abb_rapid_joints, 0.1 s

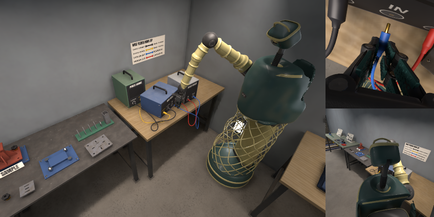R joints 126 -3 -6 111 5 -9 37, 696 -271 74, 11 -10 -99, -67 -74 0, 15. Torso joints 778. Base. Camera 1041 998 1124, -11 -76 -64, -99 14 1
MoveAbsJ [126.2,-3.2,-5.5,111.3,5.3,-8.7,36.7], vmax, fine, tool0;
g_MoveTo 14.7;
Set_torso [778.4];
Set_base [0.0,0.0,0.0];

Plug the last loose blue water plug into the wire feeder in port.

MoveAbsJ [126.0,-2.7,-5.6,110.5,5.2,-9.5,36.5], vmax, fine, tool0;
g_MoveTo 0.1;
Set_base [-0.2,0.0,0.0];
